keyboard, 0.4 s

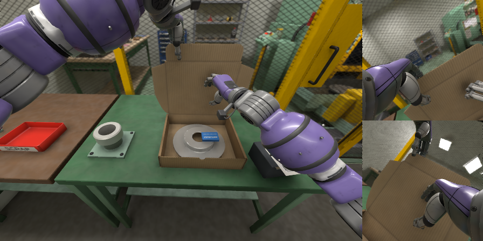R 112 249 476, -23 70 68, -18 -71 67, 59, tips 15 10 125, 21 84 126, 4 83 125, -13 84 122. L -5 102 509, 15 93 34, -8 35 -93, 45, tips 15 -17 124, 21 -77 125, 4 -76 126, -12 -77 122. Base. Head 0 39. Camera 461, 0 63 78, 100 0 0

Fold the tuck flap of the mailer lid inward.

R> r2 w7 L> a1 f20 s39 i3 x11
